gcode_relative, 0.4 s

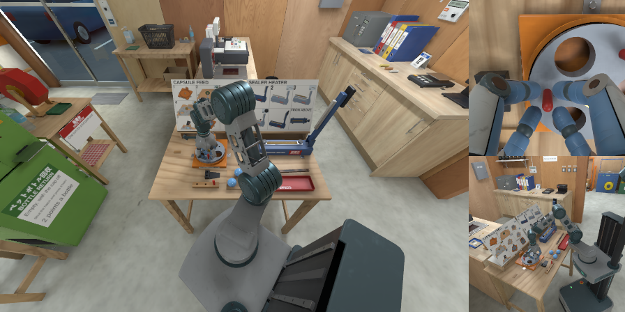R 454 -252 78, 0 0 -100, -12 -99 0, 27, tips 0 -23 157, 23 0 157, 0 23 157, -23 0 158. Base. Head -52 50. Camera -12 103 746, 40 -50 -77, -78 -62 0

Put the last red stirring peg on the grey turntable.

G91 G1 X-3.3 Y2.4 Z22.4 A0.0 B0.0 C0.5 S28.5
M100 (middle) 0.0 -1.0 0.9
